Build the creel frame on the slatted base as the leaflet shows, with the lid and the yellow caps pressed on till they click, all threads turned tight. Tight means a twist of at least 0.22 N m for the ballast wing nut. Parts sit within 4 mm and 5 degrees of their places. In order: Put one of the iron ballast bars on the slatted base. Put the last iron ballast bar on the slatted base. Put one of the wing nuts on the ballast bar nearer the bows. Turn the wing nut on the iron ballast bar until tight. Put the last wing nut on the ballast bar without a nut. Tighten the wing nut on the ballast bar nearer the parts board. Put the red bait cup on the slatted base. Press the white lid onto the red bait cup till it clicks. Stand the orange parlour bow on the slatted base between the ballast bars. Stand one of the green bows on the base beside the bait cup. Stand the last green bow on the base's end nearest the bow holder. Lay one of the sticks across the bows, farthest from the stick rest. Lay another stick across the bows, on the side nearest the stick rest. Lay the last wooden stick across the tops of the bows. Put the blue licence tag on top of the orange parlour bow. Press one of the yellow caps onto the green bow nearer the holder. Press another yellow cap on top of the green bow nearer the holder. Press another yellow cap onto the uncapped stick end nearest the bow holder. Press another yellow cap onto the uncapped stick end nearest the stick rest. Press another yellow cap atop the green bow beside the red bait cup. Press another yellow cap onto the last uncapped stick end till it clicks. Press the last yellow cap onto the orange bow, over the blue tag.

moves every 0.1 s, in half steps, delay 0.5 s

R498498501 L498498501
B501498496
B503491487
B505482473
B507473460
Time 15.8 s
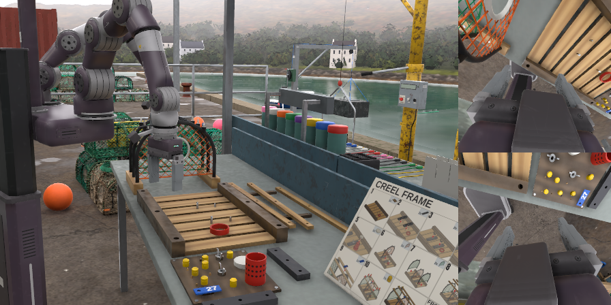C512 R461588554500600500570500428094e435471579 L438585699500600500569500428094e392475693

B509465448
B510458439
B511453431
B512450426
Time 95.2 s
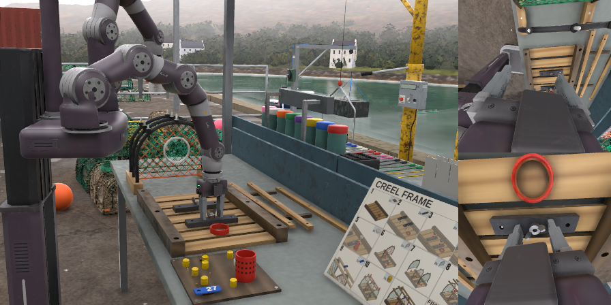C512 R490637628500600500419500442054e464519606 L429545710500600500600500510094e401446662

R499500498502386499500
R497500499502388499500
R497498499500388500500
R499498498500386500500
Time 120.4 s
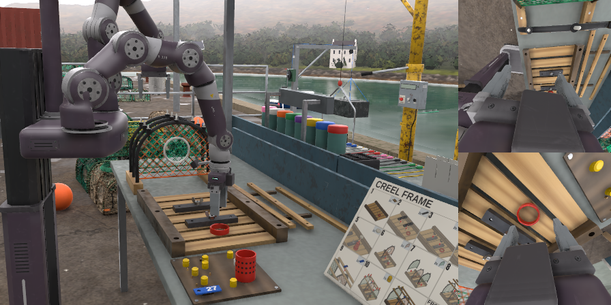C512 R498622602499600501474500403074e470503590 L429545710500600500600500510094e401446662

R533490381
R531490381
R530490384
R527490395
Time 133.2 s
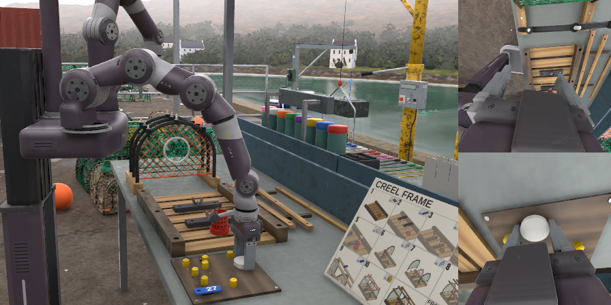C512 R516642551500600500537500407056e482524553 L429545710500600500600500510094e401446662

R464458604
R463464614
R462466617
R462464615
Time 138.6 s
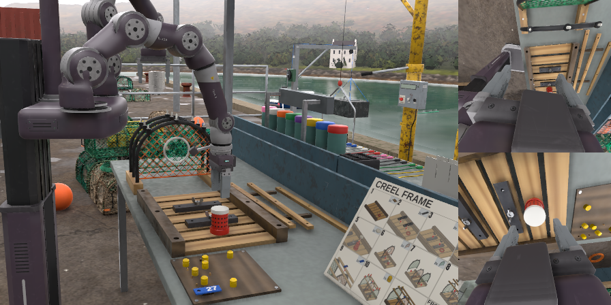C512 R498609609500600500537500407074e469490592 L429529710500600500600500510094e400431661

R499458498e502460499 L499458498e501460502
R499458496e500460500 L499460496e501460502
R497464497e502464499 L497464497e501458504
R497474499e503474501 L497472497e505464507
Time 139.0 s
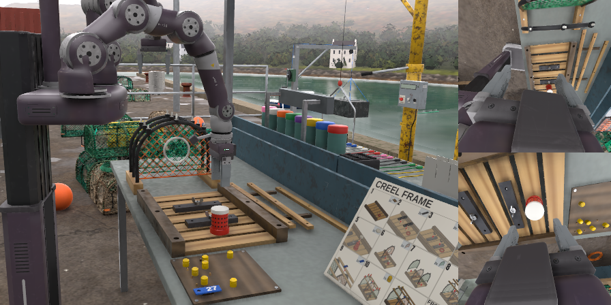C512 R498599609500600500537500407074e469481593 L429520710500600500600500510094e400422661

R497488499
hold
hold
hold
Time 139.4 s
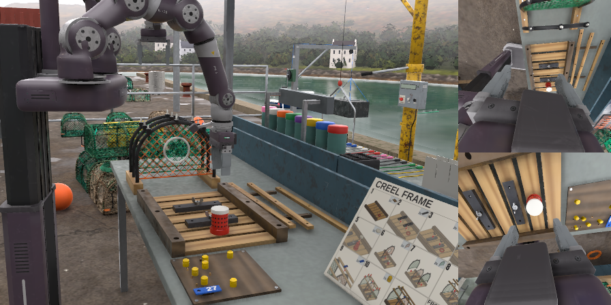C512 R498591609500600500537500407074e469472593 L429511710500600500600500510094e400413661

hold
R491482480500508500500 L499516504500514500460
R484466459500514500500 L502536512500528500460
R476450438500522500500 L507556519500544500460
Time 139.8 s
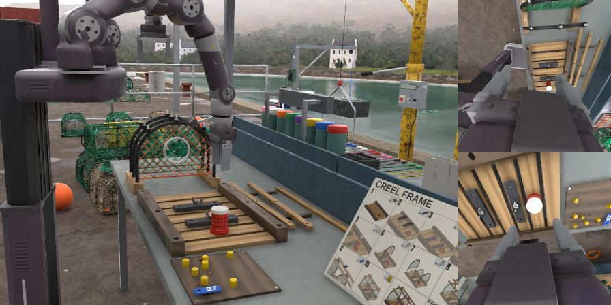C512 R498588609500600500537500407074e469469593 L429508710500600500600500510094e401408662

R469440422500528500500 L509572526502554499500
R464432413500532500500 L510582528502562499500
R462428409501532502500 L510584528502564499500
R463428407499532503500 L510586528502566499500
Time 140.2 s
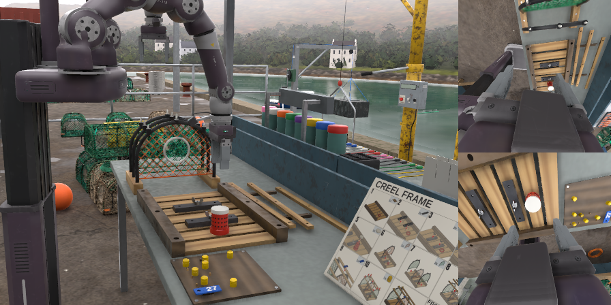C512 R497585607500600500533500406074e469467592 L429511711500600500600500503070e402409663

R461428406499534503500 L510586530502566499500
R462428407498534501500 L510586530502566499500
R463428407498532501500 L510582530502564499500
R463430407499532503500 L509574526503558497500
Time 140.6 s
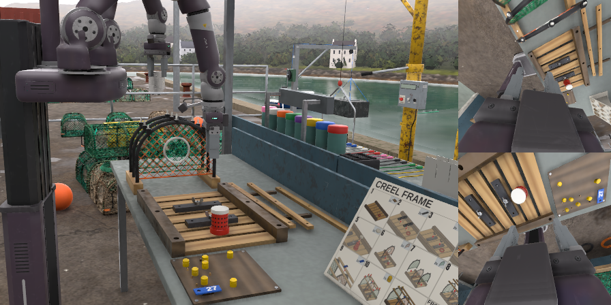C512 R490573591501600501513501401074e466453582 L432527717499600499593500463046e409414677

R462430407499534503500 L508564523503550497500
R461428406499534503500 L504548518502538499500
R463428405499534503500 L501532510502526499500
R463428407497534503500 L501516504502514499500
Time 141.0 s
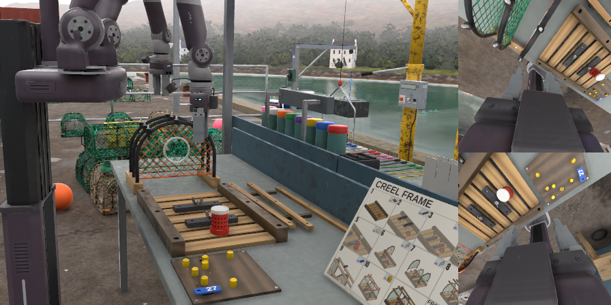C512 R483557571501600501489501401074e458437568 L434546724499600499565500424046e417426692

R463430407497532503500
R463430407498532501500
R463428407498534501500e444466485 Le499498496
R463428407499534503500
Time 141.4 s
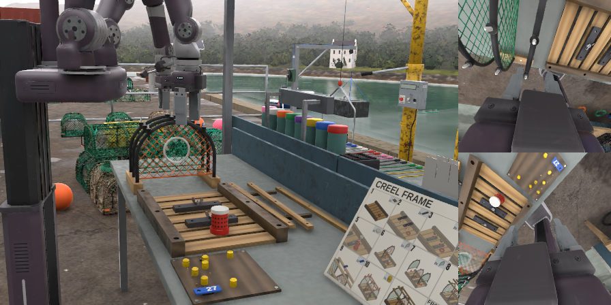C512 R475542552501600502465502406074e445425555 L436559728500600499537499407046e422437702

R464432409499532503500
R467438418497530503500
R474446431497524503500
R479460446499518503500
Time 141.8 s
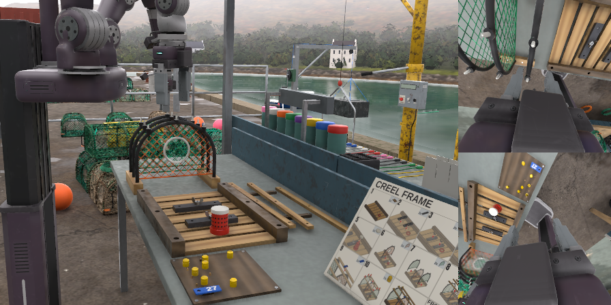C512 R468527533501600501443502418074e429416549 L436560729500600500533500406046e422439704

R486472460499512503500
R492484477498506501500
hold
hold
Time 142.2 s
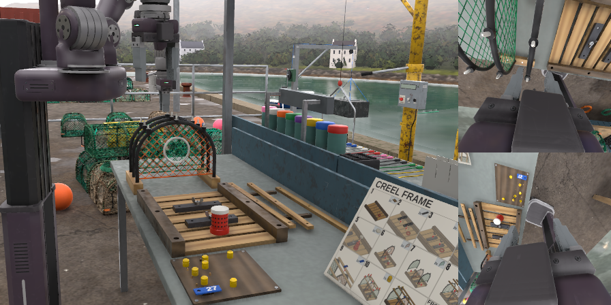C512 R461513515501600501426501433074e420411548 L436560729500600500534500406046e422439703

hold
L513512508
L530526519
L539534527
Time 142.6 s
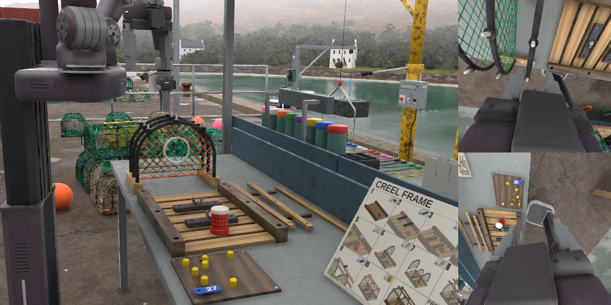C512 R458508509501600501421501439074e418410547 L436560729500600500534500406046e422439703

L541538528
R500500500 L538542523
L529544517
L516538509
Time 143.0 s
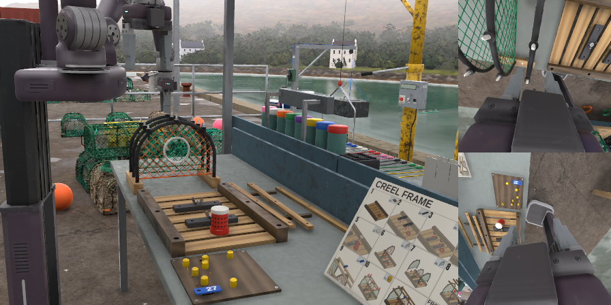C512 R458508509500600500421500438074e418410547 L438562730500600500534500406046e423440704

L503526501
L497512499
hold
hold
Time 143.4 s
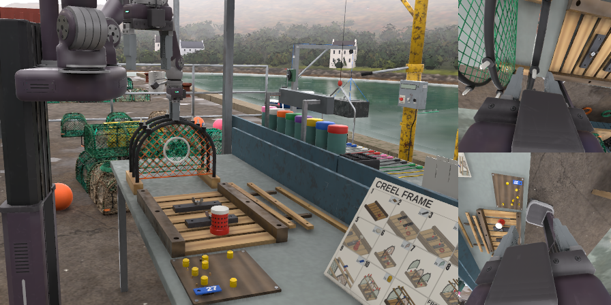C512 R458508509500600500421500438074e418410547 L446571735500600500534500406046e429450708

L499498498500500500460
L499498498500500500460
L499498498500500500472
hold
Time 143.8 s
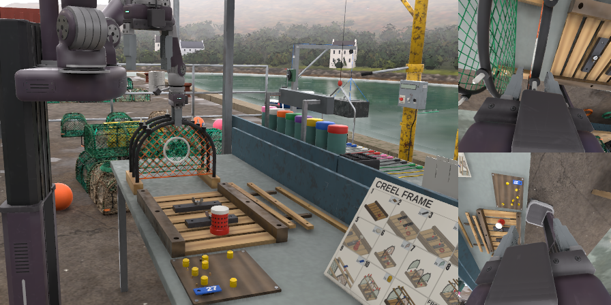C512 R458509509500600500421500438074e418410547 L448576736500600500534500406046e431456710

hold
hold
hold
hold
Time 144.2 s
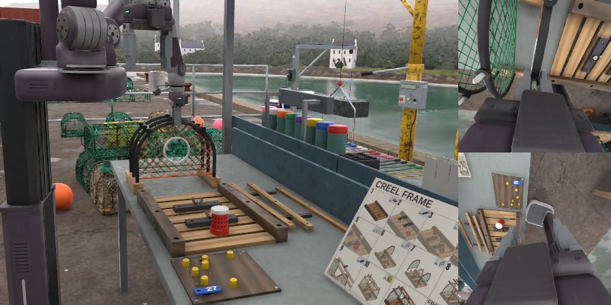C512 R458509509500600500421500438074e418410547 L448576736500600500534500406020e431456710

L497476499
L497454499
L499438498
L500434494
L508438474
L518450449
L533470417500498500500
L542486390
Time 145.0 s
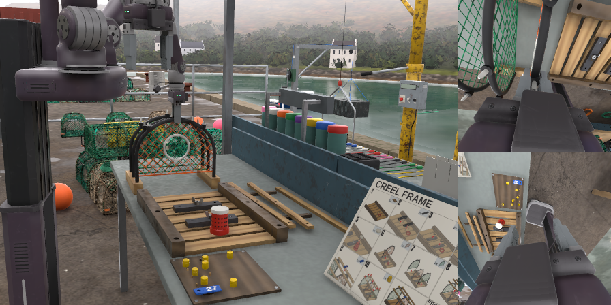C512 R458508509500600500421500438074e418410547 L448572736500600500534500406020e430452709

L547496378
L548496375
L549496377498500501500
L547496378
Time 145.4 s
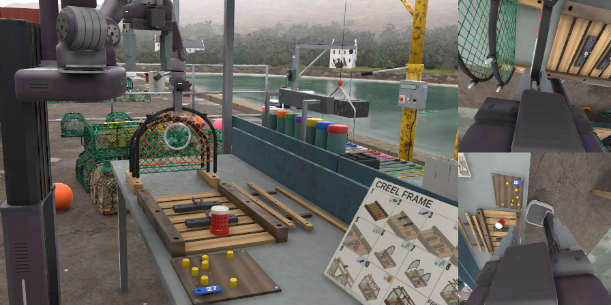C512 R458508509500600500421500438074e418410547 L450559731500600500534500406020e430441702

L547498378
L547498378497500499500
L547496378
L547496378498498501500
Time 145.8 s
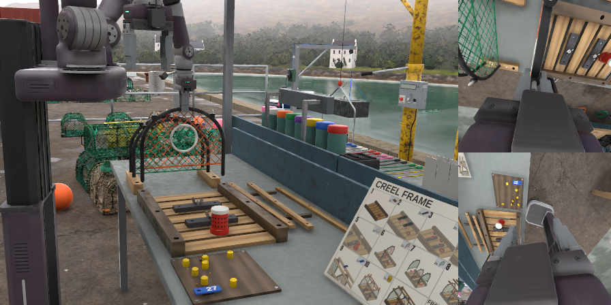C512 R459509509500600500421500438074e418410547 L459558707500600501535501406020e438436688

L546496382
L544498388
L533510412
L522522442
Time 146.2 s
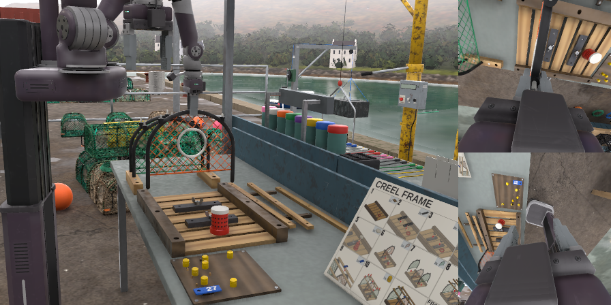C512 R458509509500600500421500438074e418410547 L470557682499600501536501407020e446435671

L509524471
L502518493
hold
L499502503
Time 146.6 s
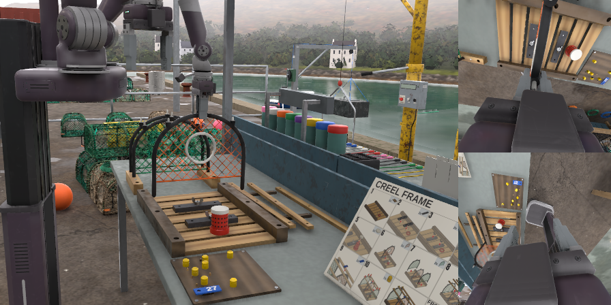C512 R459509508500600500421500438074e418410547 L479557657498600501537501407020e451436654

L498498501
hold
hold
L497502499
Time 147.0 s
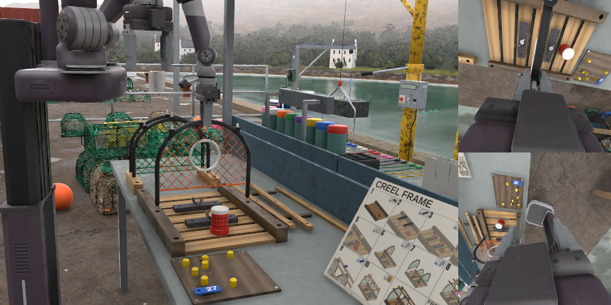C512 R459509508500600500421500438074e418410547 L482562649499600500536501407020e455440649

L498504494
L497506492
L497506492
L497506492
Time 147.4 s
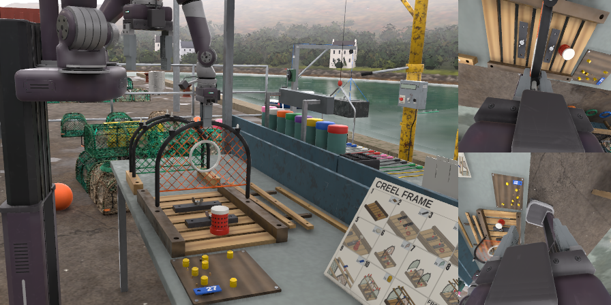C512 R459509508500600500421500438074e418410547 L482562649499600500536501407020e455441649

L497504492
L497506497
L496508499
Re500502500 L496510501e512506498
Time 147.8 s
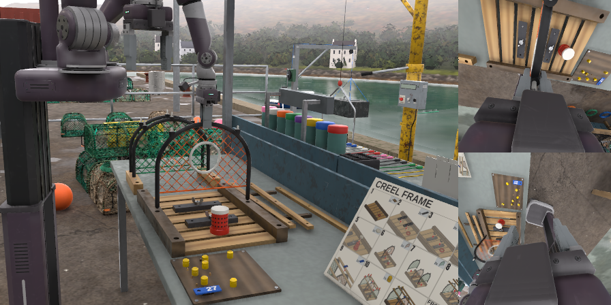C512 R459509508500600500421500438074e418410547 L483563648499600500536501407020e455442649

L496510501
L499508503
L498508501
L496510501
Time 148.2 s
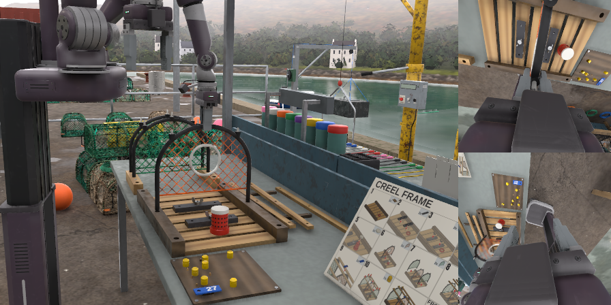C512 R459509508500600500421500438074e418410547 L483565646499600500536501407020e456443648

L496508501
L498508501
L498508501
L498510501
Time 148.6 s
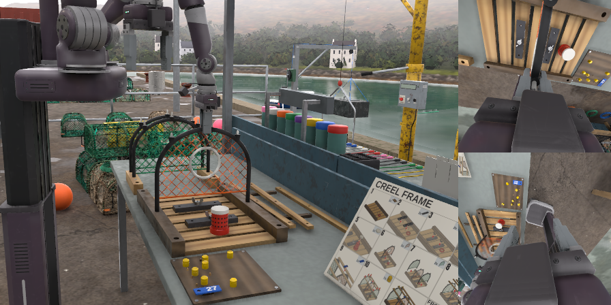C512 R459509508500600500421500438074e418411547 L483568646499600500536501407020e458445648

L498510501
Re506494494 L496508501
L496508501
L498508501
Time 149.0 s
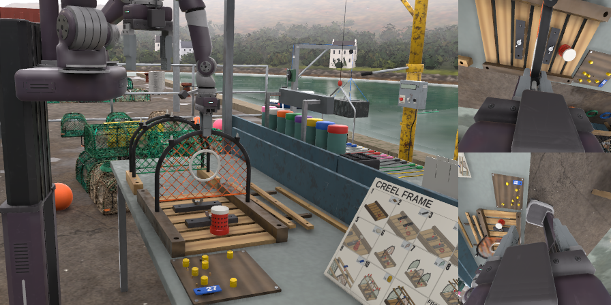C512 R458509508500600500421500438074e418411547 L482570646499600500536501407020e460447647

L498508501
L498508501
L497508503500500500526
L499508503500500500500
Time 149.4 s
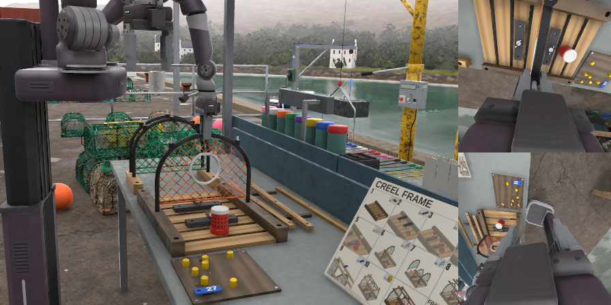C512 R459509508500600500421500438074e418410547 L482573646499600500536501407020e461449647

L498496501
hold
hold
hold
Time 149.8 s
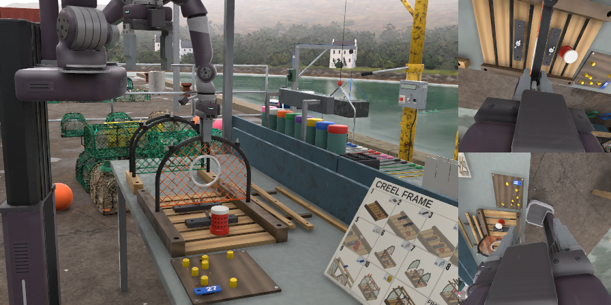C512 R458509508500600500421500438074e418410547 L482575646499600500536501407020e462451647

hold
hold
hold
L498480501
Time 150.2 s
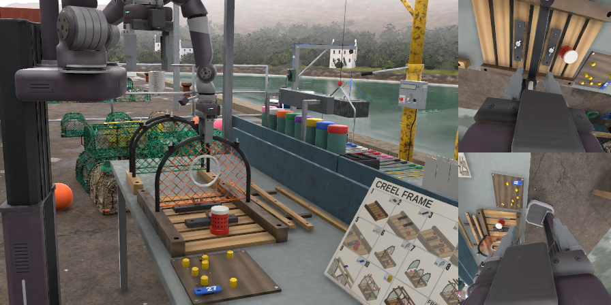C512 R459509508500600500421500438074e418410547 L483575646499600500536501407046e462451647

L498462501
L496448501
L494440506
L492438526
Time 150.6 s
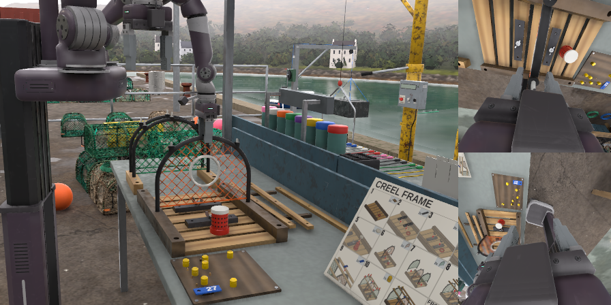C512 R458509508500600500421500438074e418410547 L482575646499600500536501407046e462451647

L486442551
L478456584
L473468607
L470478616500502500500
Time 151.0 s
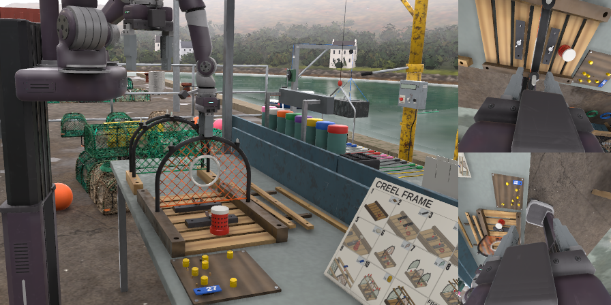C512 R459509508500600500421500438074e418410547 L482568646499600500536501407046e458445647

L467484617
L464488616
L460494616
L457498614
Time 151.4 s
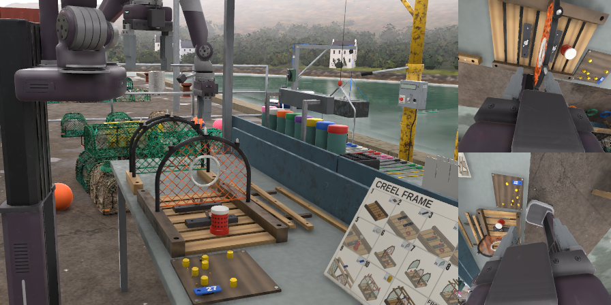C512 R458509508500600500421500438074e418410547 L480556656500600500536500407046e451435655

L453500614
L445500610
L440500608503502501500
L434500601
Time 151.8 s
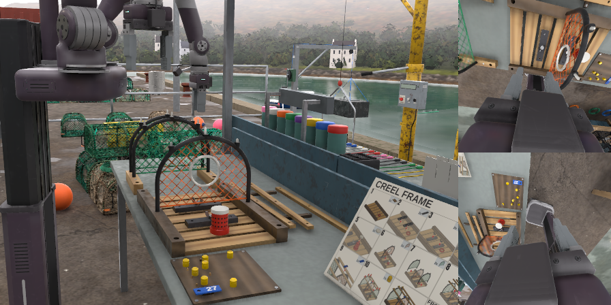C512 R458509509500600500421500438074e418410547 L474553680500600499535499406046e445432670

L426502598
L423508595
L423514595
L423520590502502499500
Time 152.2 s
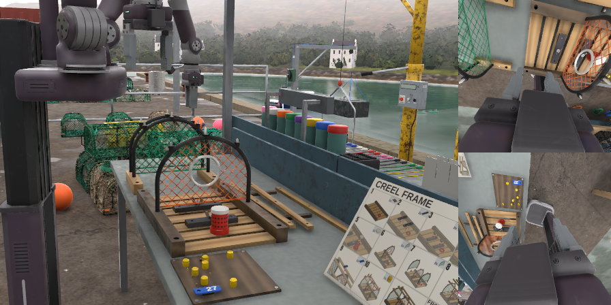C512 R458509509500600500421500438074e418410547 L464552704500600499535499406046e438433685

L424526586
L429528575
L439526561
L454518545
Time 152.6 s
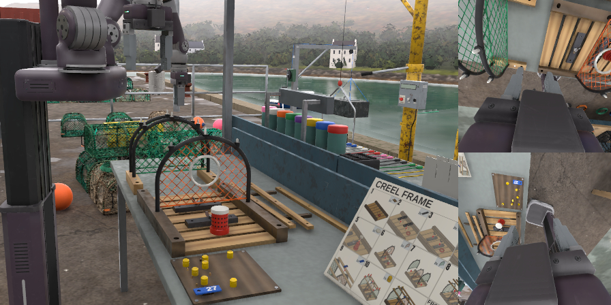C512 R458509509500600500421500438074e418410547 L450553725500600499535499406046e429435697

L469512532
L484506516
hold
hold
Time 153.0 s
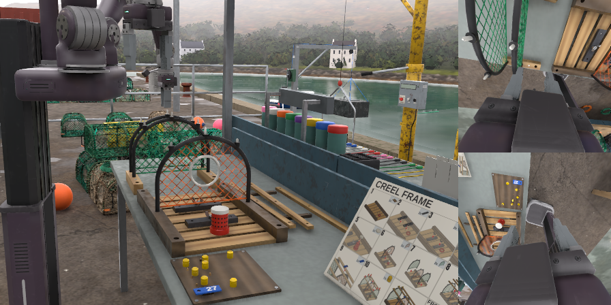C512 R458508509500600500421500438074e418410547 L434558743501600499534498406046e419442709

L499498498
L503500501
L516510509502500495500
L533522516505500490500
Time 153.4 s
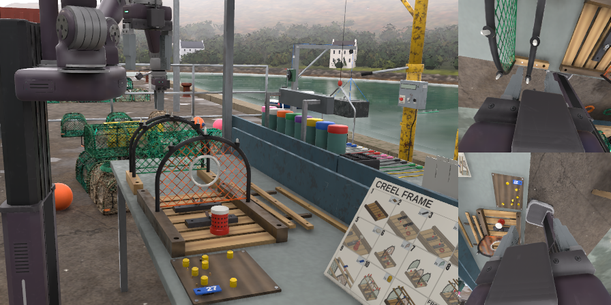C512 R458508509500600500421500438074e418410547 L427562750501600499534499406046e415446714

L546532522506500487500
L551534525506500487500
L546540522506500487500
L536542517505500490500
